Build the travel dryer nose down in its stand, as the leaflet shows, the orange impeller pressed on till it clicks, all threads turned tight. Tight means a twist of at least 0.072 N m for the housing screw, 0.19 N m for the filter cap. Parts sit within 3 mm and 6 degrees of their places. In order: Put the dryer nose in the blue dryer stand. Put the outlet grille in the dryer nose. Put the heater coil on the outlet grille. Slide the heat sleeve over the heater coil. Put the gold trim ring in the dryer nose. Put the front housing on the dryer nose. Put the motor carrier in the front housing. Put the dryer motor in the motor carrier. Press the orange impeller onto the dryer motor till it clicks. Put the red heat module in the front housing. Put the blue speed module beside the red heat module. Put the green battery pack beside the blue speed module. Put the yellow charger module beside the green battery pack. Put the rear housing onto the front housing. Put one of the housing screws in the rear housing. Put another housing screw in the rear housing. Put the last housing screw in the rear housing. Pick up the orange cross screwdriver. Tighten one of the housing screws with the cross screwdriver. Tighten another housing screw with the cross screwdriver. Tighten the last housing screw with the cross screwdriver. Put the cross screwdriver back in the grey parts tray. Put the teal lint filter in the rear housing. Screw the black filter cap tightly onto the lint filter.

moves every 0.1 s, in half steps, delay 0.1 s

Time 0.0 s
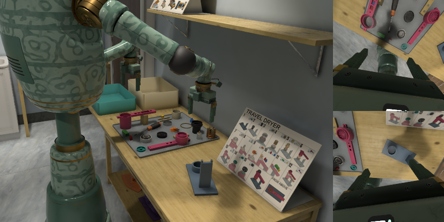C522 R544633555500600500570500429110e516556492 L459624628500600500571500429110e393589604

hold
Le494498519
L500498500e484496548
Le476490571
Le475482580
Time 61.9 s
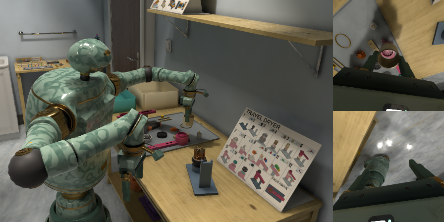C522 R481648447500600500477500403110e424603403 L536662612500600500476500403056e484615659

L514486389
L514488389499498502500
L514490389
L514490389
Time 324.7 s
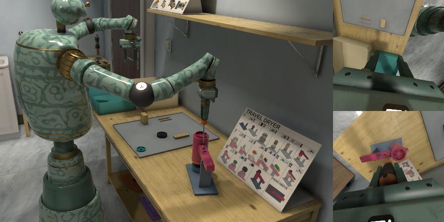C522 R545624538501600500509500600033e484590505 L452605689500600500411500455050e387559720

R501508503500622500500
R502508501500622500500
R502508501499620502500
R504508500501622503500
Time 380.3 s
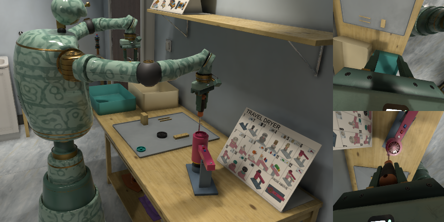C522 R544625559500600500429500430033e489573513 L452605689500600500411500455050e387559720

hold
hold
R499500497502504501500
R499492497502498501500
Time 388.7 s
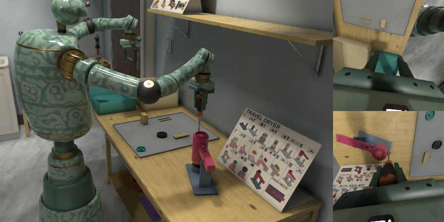C522 R543624559500600500431500572033e489592517 L452605689500600500411500455050e387559720

hold
hold
R500508500
R500514500500504500500
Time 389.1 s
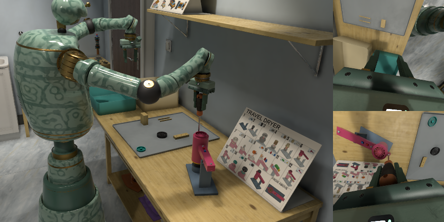C522 R543624559500600500430500571032e489592517 L452605689500600500411500455050e387559720

R498512499500508500500
R498506499500520500500
R500508500500558500500
R499508502500598500500
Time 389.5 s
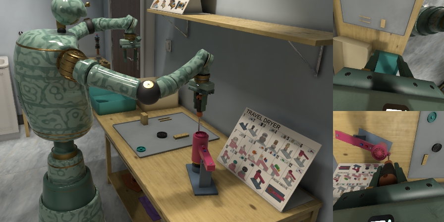C522 R542625559501600500438500579032e488592517 L452605689500600500411500455050e387559720

R499506502500620500500
R499508502500624500500
R501508503499624502500
R502508501499624502500
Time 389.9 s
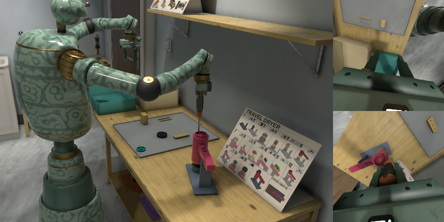C522 R542625561500600501527499596032e489587515 L452605689500600500411500455050e387559720

R502508501499626502500
R503508499499626502500
R503508499499626502500
R504508497499624502500
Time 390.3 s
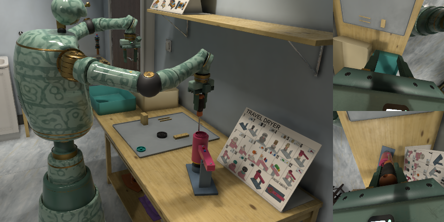C522 R543625561501600501592499539032e489583514 L452605689500600500411500455050e387559720

R504508497498624503500
R505508496498626503500
R503508495499624502500
R501508494499620502500
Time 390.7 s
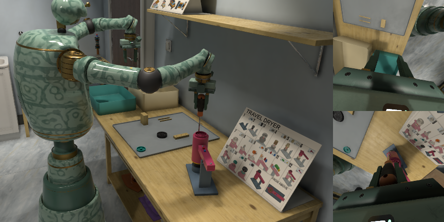C522 R544625561501600501593500463032e489580515 L452605689500600500411500455050e387559720

R501508494498598503500
R501508494498574503500
R500508496499560502500
R498508495499558502500
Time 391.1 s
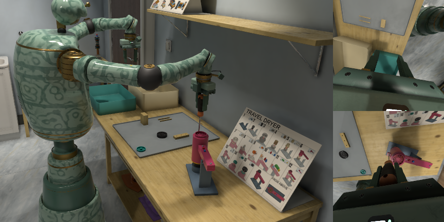C522 R545625561501600500548500412032e489577514 L452605689500600500411500455050e387559720

R498508495499558502500
R498508495499556502500
R498508495498544503500
R500500500500496500500
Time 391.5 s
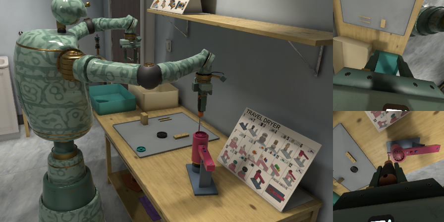C522 R545625560501600500517500401032e489576514 L452605689500600500411500455050e387559720

hold
hold
hold
hold
R499502497501528503500
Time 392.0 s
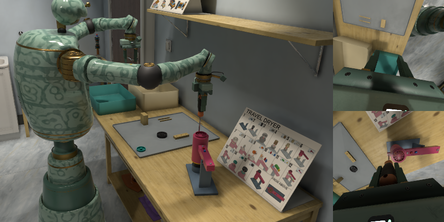C522 R545625561501600500522500403032e489576514 L452605689500600500411500455050e387559720

R500504496501550503500
R500506496501540503500
hold
hold
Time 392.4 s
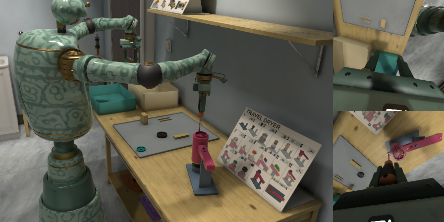C522 R545625560501600501499501400032e489575514 L452605689500600500411500455050e387559720

hold
R498504499499494502500
R498504499499486502500
hold
hold
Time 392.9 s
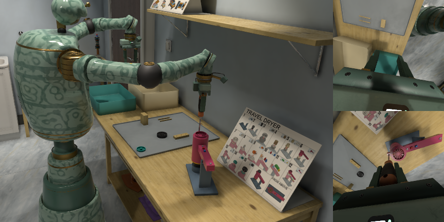C522 R545625560500600501503501400032e489575514 L452605689500600500411500455050e387559720

hold
R498494499 L501492482493500496500
R498484499 L502484464486500492500
R498474499 L502476444477500487500
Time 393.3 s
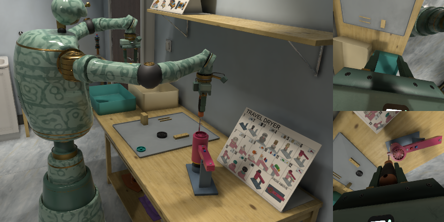C522 R545625560500600500505500400032e489575514 L453604686502600497411500455050e386559720

R498470499 L502470432471500486500
R498464499 L502464423468500484500
R499462502501498498500 L504464420468500484500
R491466508500492496500 L502464419466500483500
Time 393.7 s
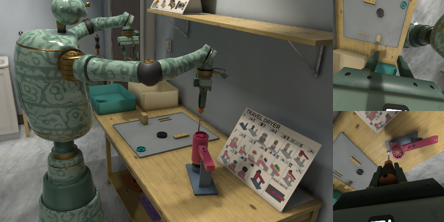C522 R545618560500600501505501400032e489572515 L453598672512597477411500455050e385561721

R477472517499484493500 L502462419466500483500
R464476528500474491500 L503462421466500483500
R455478535502468488500 L503462421466500483500
R453482538505464487500 L502462423466500483500
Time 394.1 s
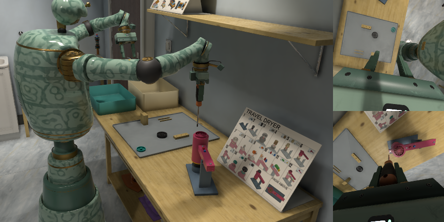C522 R541613563505600501516500401032e488570512 L454591657522588458411500455050e385563721

R451482539505462487500 L502464428468500484500
R450484541504464489500 L501470441474500485500
R450484541506464490500 L500478459483500490500
R450486543509464489500 L501488478490500494500
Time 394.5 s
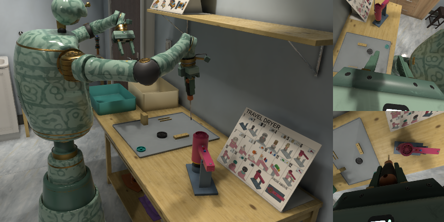C522 R530609573514599507544500410032e486571508 L454583642531573439411500455050e386567722

R450486541509464489500
R450486541509462489500
R450484541509462489500
R449486542510464490500
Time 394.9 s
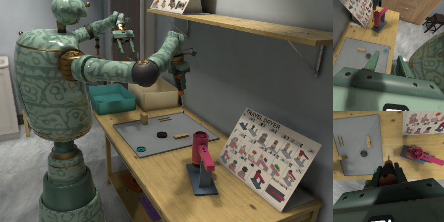C522 R521607580519597516564500423032e486572506 L455583640532571437411500454050e386568722

R448486544511464492500
R449486542511464492500
R447486541511464492500
R446488543513464493500
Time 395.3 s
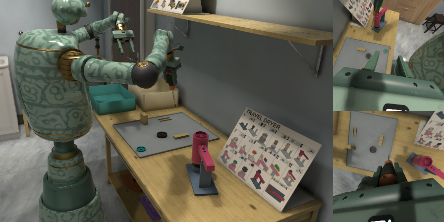C522 R509604590520593530583500445032e486573506 L455583640532571437411500454050e386568722

R446486543515462494500
R446486543515462494500
R444486542514464496500
R444488542514464496500
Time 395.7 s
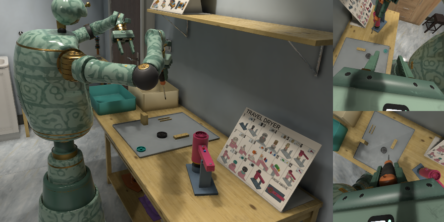C522 R499601599515589542594500466032e486575507 L455583640532571437411500454050e386568722

R442488541515464497500
R442488541514464499500
R443486539514464499500
R442486541516462500500
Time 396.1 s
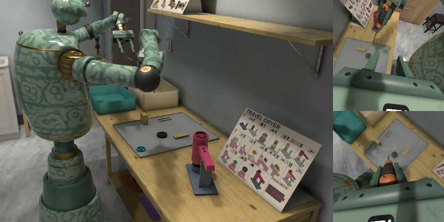C522 R486599608503584554600500495032e488578512 L455583640532571437411500454050e386568722

R443488539515464502500
R443488539514464503500
R442486538514464503500
R442486538514464503500
